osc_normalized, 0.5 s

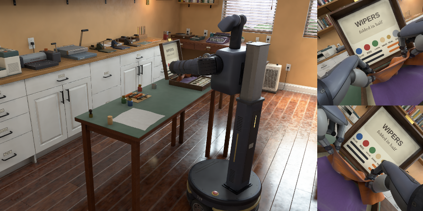R 736 -262 872, 38 16 -91, 75 53 41, 0, tips 14 36 125, 24 48 125, 6 48 126, -10 43 56, -22 42 51. L 671 -125 870, 46 -16 -87, -87 -28 -41, 0, tips 16 -37 125, 24 -48 125, 6 -46 125, -10 -43 56, -22 -42 51. Base. Camera -1050 1497 1510, 72 -59 -37, -62 -78 3

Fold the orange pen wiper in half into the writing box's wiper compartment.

[-0.158, -0.066, -0.129, 0.032, 0.016, -0.091, 1.00, 0.000, 0.000, 0.000, 0.000, 0.000, 0.000, 0.000, 0.000, 0.000, 0.000, 0.000, 0.000, 0.000, 0.000, 0.000, -0.119, -0.047, -0.122, 0.002, 0.002, -0.055, 1.00, 0.000, 0.000, 0.000, 0.000, 0.000, 0.000, 0.000, 0.000, 0.000, 0.000, 0.000, 0.000, 0.000, 0.000, 0.000, 0.000, 0.000, 0.000]
